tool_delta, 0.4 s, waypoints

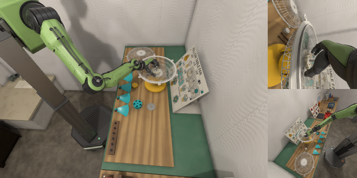R 109 712 712, 69 72 -10, 31 -17 94, 73, tips 16 2 125, 24 91 126, 6 90 125, -10 39 64. Base. Camera 887, -5 79 61, 100 7 0

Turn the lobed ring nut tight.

R496499513559525564499t499501499i501500500m500500500r500502503 B500500500
